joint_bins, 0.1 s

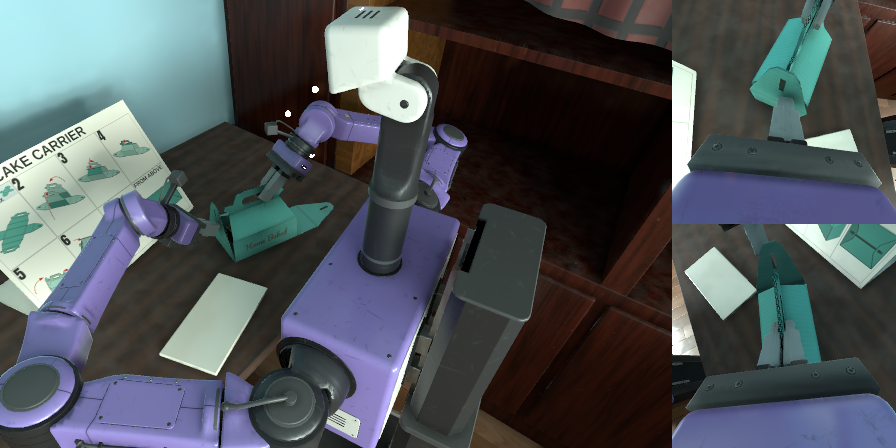R joints 119 95 78 137 97 71 -43, 400 -208 901, 33 63 -70, 89 -45 0, 8. L joints 96 33 89 100 112 61 -62, 451 -77 872, -16 -75 -64, -98 21 0, 0. Torso joints 554. Base. Camera -66 467 1525, 29 -70 -66, -90 -44 7

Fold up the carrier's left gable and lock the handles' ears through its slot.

128 128 128 128 128 128 128 0 128 127 128 128 128 128 128 1 128 128 128 128
